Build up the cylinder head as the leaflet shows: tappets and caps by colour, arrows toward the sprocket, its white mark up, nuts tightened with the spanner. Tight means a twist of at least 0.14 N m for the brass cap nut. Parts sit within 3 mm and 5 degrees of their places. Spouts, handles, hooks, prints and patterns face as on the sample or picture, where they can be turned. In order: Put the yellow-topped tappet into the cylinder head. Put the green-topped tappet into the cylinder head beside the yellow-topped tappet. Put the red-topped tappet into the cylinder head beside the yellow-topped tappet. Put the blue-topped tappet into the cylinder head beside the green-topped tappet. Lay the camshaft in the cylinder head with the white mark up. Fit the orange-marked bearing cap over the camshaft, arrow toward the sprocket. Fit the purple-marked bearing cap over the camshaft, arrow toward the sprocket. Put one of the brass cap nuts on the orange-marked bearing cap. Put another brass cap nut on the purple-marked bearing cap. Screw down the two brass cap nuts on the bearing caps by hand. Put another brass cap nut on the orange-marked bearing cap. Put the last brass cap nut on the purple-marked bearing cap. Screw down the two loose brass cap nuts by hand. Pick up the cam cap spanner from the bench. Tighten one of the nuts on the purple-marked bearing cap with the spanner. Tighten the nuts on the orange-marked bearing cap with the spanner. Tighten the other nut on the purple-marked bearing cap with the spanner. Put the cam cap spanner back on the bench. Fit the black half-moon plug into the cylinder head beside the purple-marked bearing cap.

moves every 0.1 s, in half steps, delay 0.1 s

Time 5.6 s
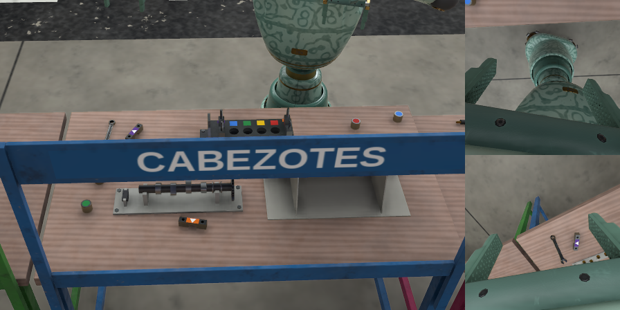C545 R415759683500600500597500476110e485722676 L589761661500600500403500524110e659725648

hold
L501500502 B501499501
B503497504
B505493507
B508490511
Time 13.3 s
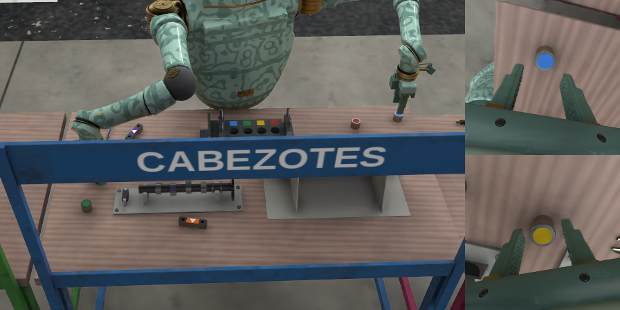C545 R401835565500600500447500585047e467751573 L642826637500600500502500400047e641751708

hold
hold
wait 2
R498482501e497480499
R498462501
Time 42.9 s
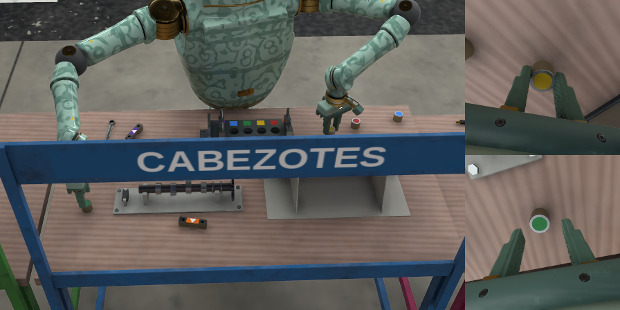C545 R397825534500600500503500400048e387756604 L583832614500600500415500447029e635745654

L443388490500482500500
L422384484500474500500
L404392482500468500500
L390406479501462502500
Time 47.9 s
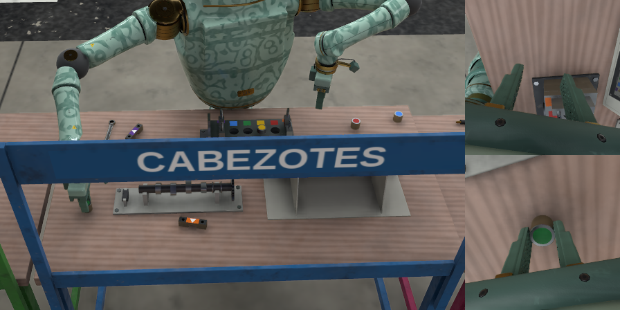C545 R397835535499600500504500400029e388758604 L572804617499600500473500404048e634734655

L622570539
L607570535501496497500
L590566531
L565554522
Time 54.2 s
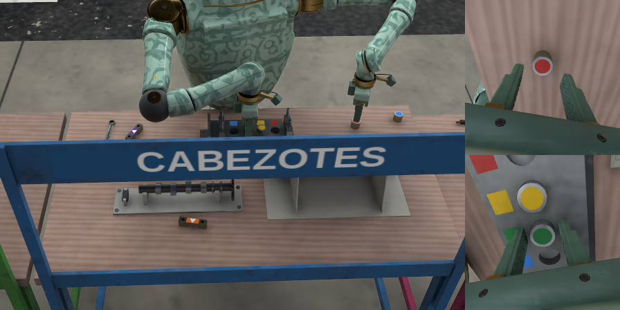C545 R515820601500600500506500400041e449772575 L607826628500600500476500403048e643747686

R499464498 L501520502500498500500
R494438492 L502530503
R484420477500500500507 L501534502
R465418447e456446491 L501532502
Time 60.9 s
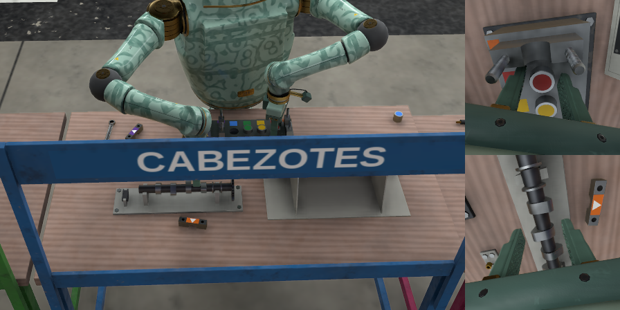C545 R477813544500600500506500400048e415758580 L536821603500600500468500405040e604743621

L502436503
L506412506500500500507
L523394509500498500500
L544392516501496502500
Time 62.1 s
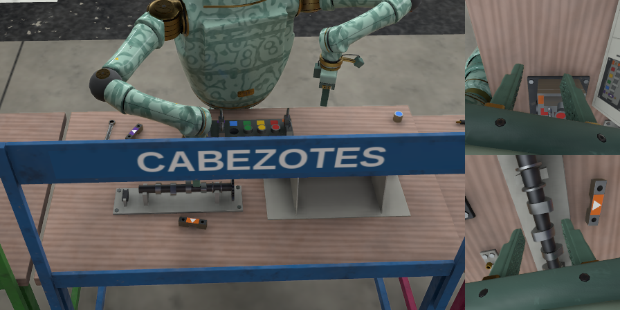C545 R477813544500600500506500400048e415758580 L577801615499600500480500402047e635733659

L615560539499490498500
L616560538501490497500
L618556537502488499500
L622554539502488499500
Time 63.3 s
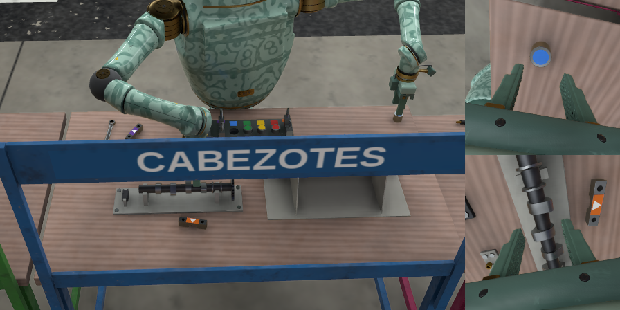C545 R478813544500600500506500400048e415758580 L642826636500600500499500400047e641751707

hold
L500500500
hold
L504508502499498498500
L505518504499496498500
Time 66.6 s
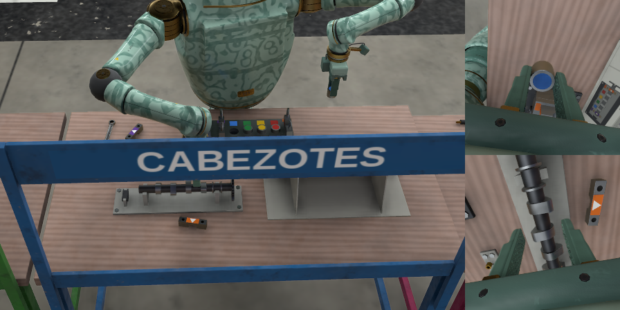C545 R478813544499600500506500400048e415758580 L578796620501600500503500400028e639736666

L360482466
L357492465
L359500464
L360510466500500500500
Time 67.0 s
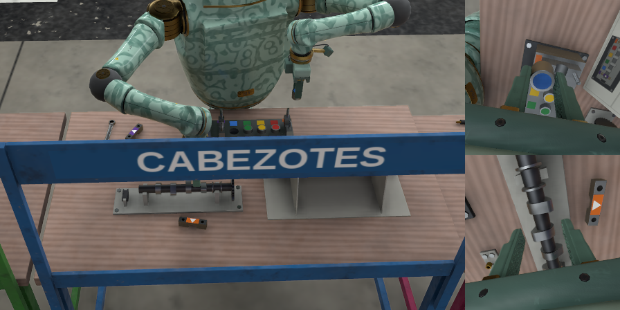C545 R477813544499600500506500400048e415758580 L549793613500600500503500400028e621732637

L360522466
L362540467
L371556468
L392568475
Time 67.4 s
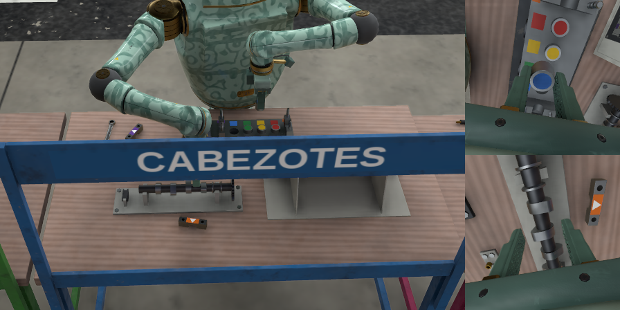C545 R477813544499600500506500400048e415758580 L520799606501600501503501400028e595734618

L415574480
L445562486
L468546492
L486524497
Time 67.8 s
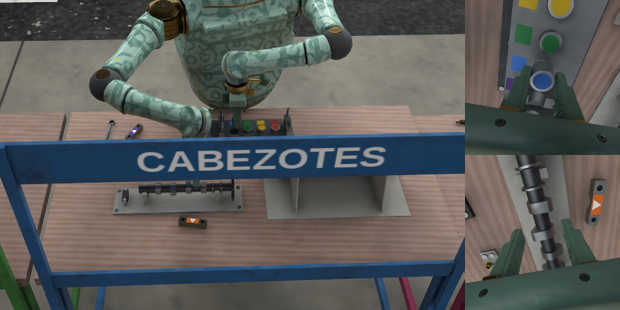C545 R477814544500600500506500400048e415758580 L505811603501600501503501400028e577744612

hold
L498500501
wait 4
L500500500
L500504500
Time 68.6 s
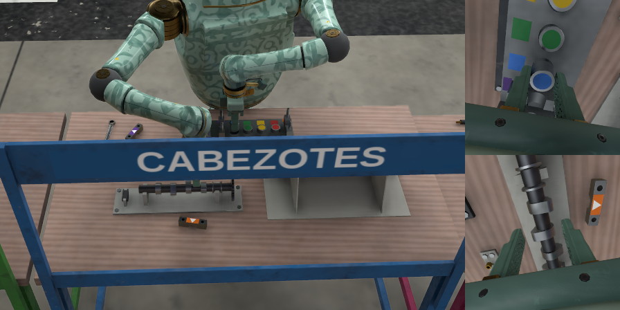C545 R477813544500600500506500400048e415758580 L503815602500600500503500400028e575746611

L498508501
L498508501
L500508500498500501500
L500508500
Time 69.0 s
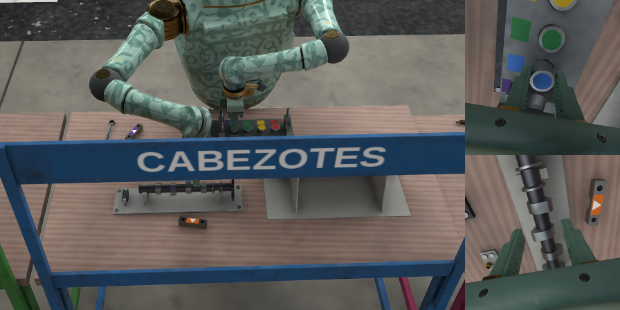C545 R477813544500600500506500400048e415758580 L503816602500600500503500400028e575747611

L501510502
L501510502
L501508502
L500508500
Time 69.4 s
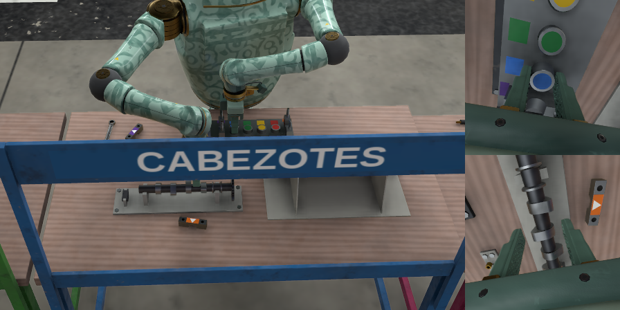C545 R477813544500600500506500400048e415758580 L503818602500600500503500400028e575748611

L500508500
L501508502
L501506502500500500512
hold
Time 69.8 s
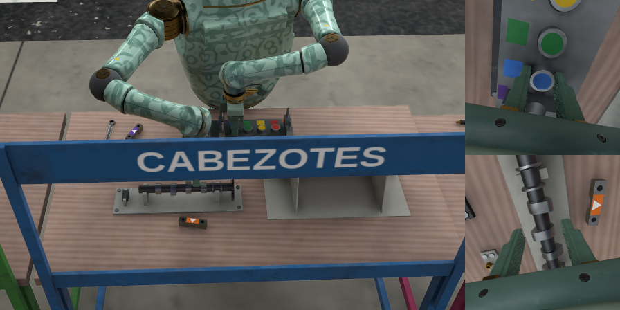C545 R477813544500600500506500400048e415758580 L503820602500600500503500400028e575749611

hold
hold
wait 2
R498510501 L498484501
R497522502 L501464502
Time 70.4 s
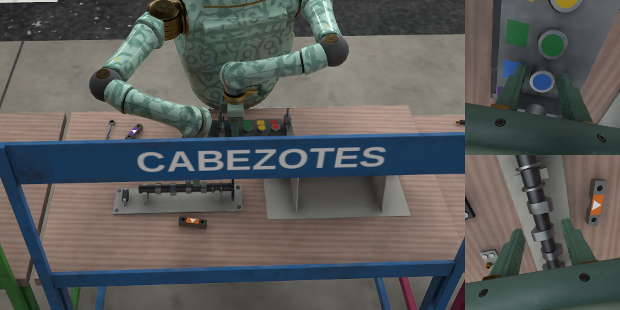C545 R477813544500600500506500400048e415758580 L503821602500600500503500400040e575750611

R495530503 L511440502e517470503
R495536503 L529426504
R498538504 L567428511
R499536503 L602442516
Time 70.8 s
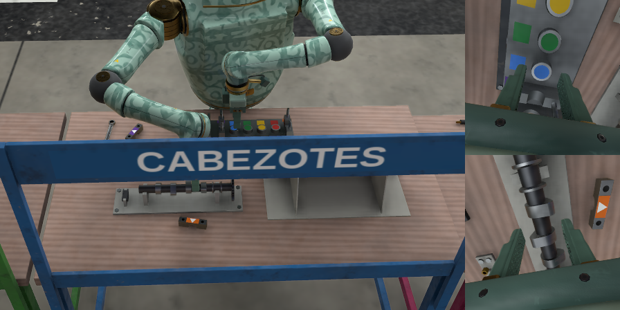C545 R477820545500600500506500400048e415761581 L506809602499600499503499400040e579743612

R501530502 L620458518
R501524502 L629470520
R501514502 L631478521
R500504500500500500460 L631482521
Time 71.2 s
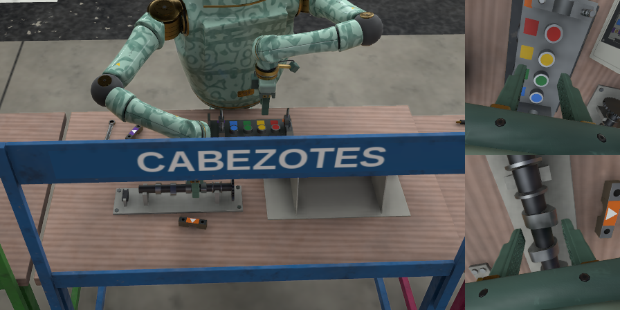C545 R477826545500600500506500400048e415764582 L526800605499600499503499400040e602736621

R500500500500500500460 L631488521
R499498503500500500461 L633490520
L634494521502500499500
L631494521
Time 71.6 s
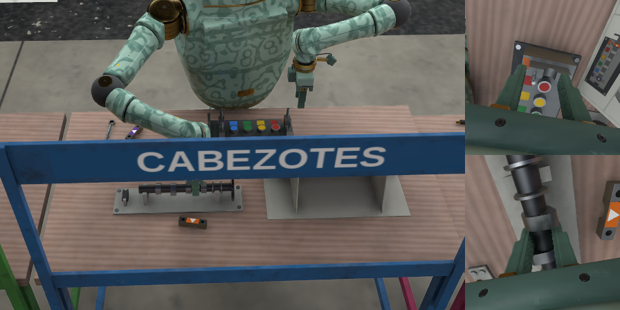C545 R477827545500600500506500400023e415765582 L554797609499600499503499400040e624733640

L631498521
L629498520
L618500518502500499500
L601502515
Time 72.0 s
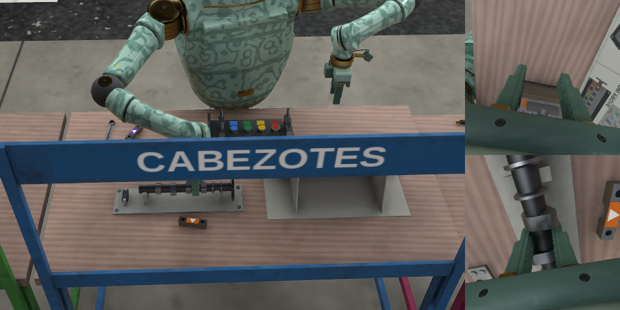C545 R477827545500600500506500400023e415765582 L585796613499600499503500400040e638735664

L574502511
L549502508
L525500505
hold
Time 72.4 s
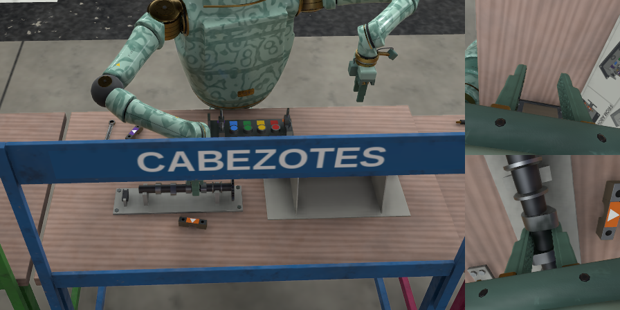C545 R477827545500600500506500400023e415765582 L601796615499600500503500400040e641737677

hold
L500500500
R500496500
R500480500
R501458502
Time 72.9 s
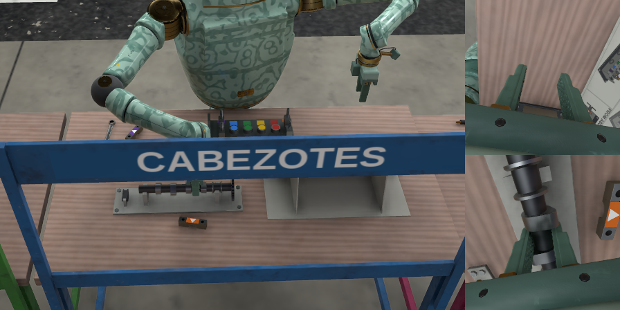C545 R477827545500600500506500400023e415765582 L603796615500600500503500400040e641737678

R505418504
R515378512e500452493
R538348535
R560350558
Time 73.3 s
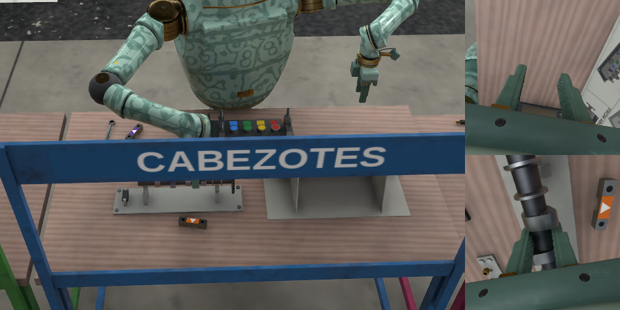C545 R477816546499600501506501400023e414760581 L603796615500600501503501400040e641737677

R576370574499500498500
R583390584
R586404589500498500500
R590412596
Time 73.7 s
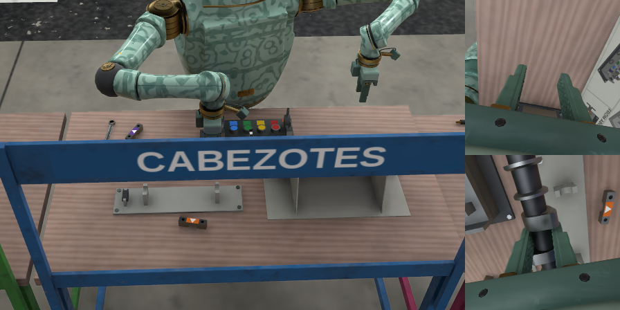C545 R491793560500600501504501400023e422750577 L603796615500600501503501400040e641737677

R595424600
R597440603e609490480
R599466605501496502500e618504486
R599494605e622514496
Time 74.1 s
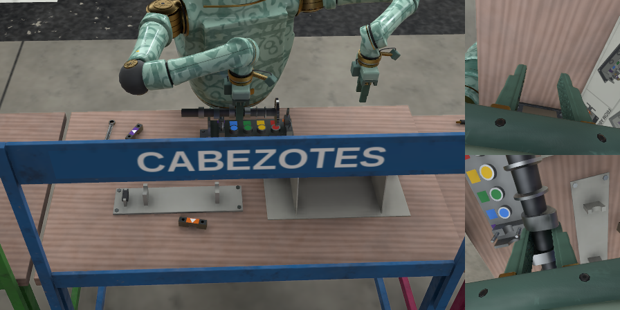C545 R510781579499600501504501400023e441746572 L603796615500600501503501400040e641737677

R585534592e603532503
R568566577e582552511
R544586552e551560512
R524586529e525558512
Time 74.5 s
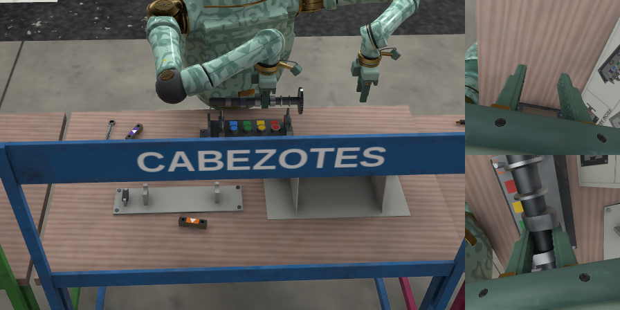C545 R528791598500600502505502400023e463755573 L603796615500600501503501400040e641737677

R509562513e507542507
R502534506e503520505
R501504504e503502501
R499488503e502492499
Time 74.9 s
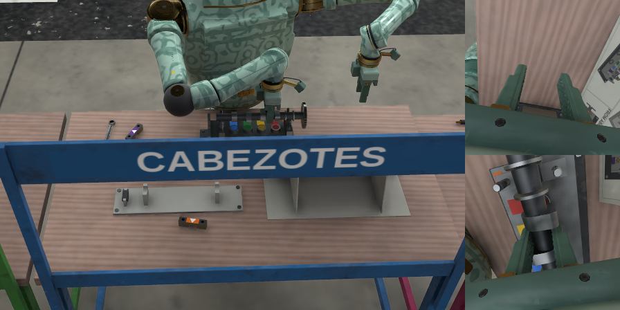C545 R532807602500600502506502400023e466767575 L603796615500600501503501400040e641737677

Re502488496
Re502488496
Re502488496
Re502488496
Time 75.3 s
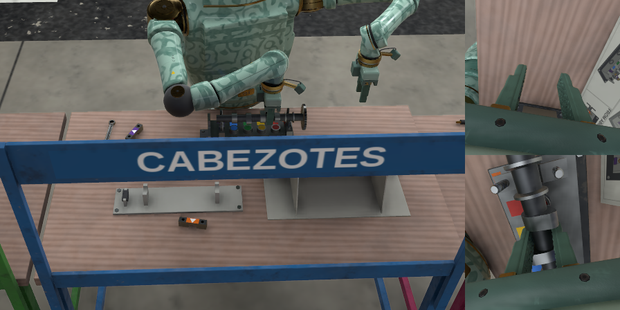C545 R532809602500600502506502400023e466767575 L603796615500600501503501400040e641737677

R499482503499500503500e503488498
Re502488499
Re501488497
Re501488497
Re501488497
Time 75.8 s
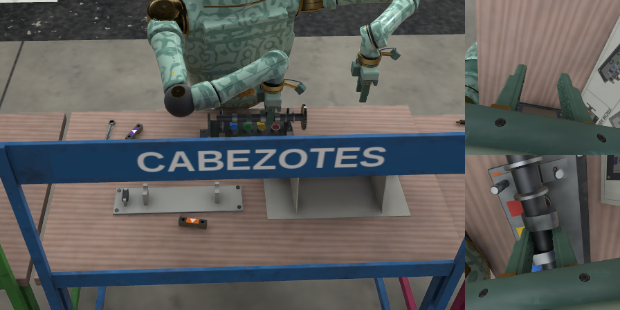C545 R532809602499600502506502400023e466767575 L603796615500600501503501400040e641737678

Re501488497
R498480504e501488497
Re501488497
Re501488497
R498482504e502488496
Re501488497
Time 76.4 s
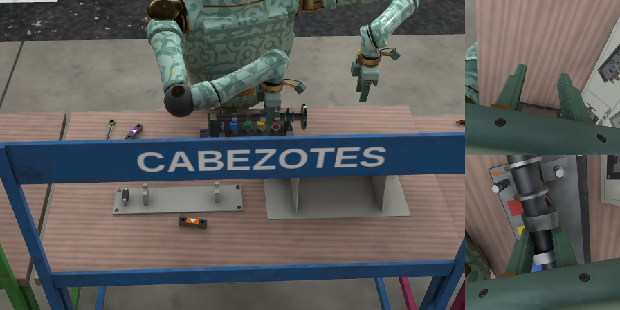C545 R532809602499600502506502400023e466767575 L603796615500600501503500400040e641737677

Re501488497
R499482503e501488497
Re501488497
R499486503e501490497
R498490501e498494497
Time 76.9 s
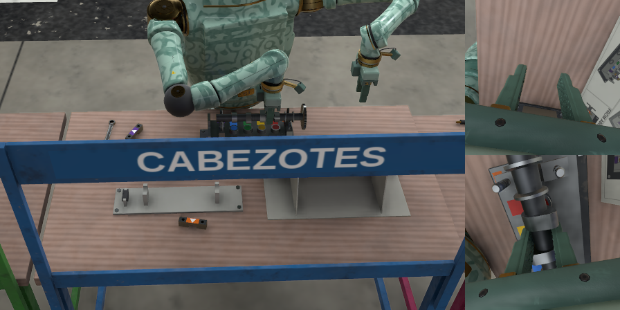C545 R532809602499600502506502400023e466767575 L603796615500600500503500400040e641737678

R500492500e498496497
R500492500e498496497
R499492503e498494497
R498492504e499494498
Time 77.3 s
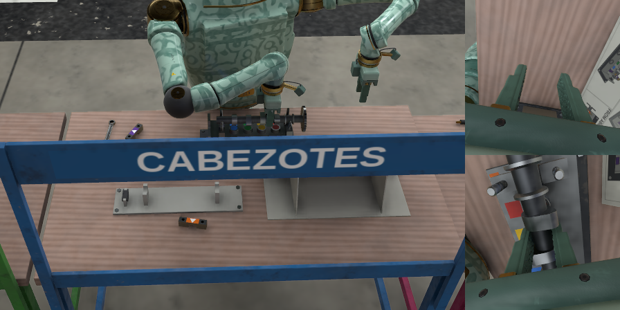C545 R532811602500600502506502400023e466769575 L603796615500600501503501400040e641737677

R498492504e499496498
R499494503e498496497
R499494503e498494497
R499492503e501494497
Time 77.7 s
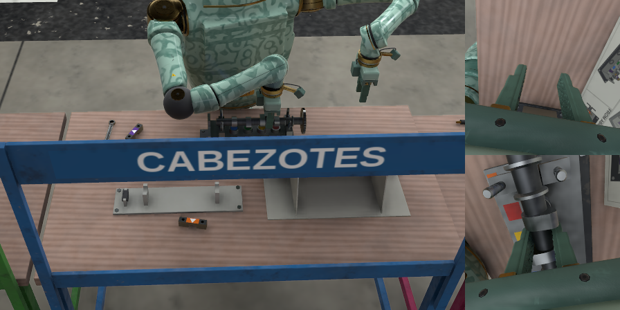C545 R532813602500600502506502400023e466770576 L603796615500600501503501400040e641737677

R499490503e501494497
R499492503e498496497
R499490503e498494497
R498488504e501494497
